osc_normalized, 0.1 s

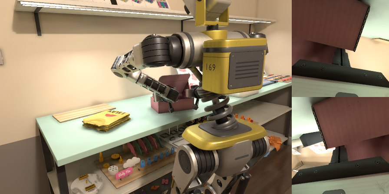R 474 -179 92, 96 -12 -24, 14 99 5, 2. L 494 22 94, 97 -5 -24, 4 100 -4, 2. Base. Camera -575 496 387, 91 -34 -24, -36 -93 -4

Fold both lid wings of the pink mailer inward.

[0.000, 0.000, 0.000, 0.000, 0.000, 0.000, 0.99, 0.002, -0.001, -0.003, 0.000, -0.006, -0.002, 0.71, 0.000, 0.000, 0.000]
